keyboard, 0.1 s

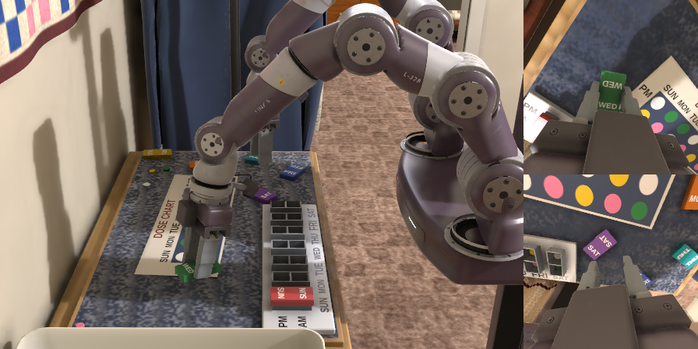R -1 578 1333, -1 100 0, -36 0 93, 41. L -108 615 949, -18 98 -10, -50 0 86, 36. Base. Camera 1466, 0 43 90, 100 0 0

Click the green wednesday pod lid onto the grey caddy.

L> d18 r2 w13 e3 x10
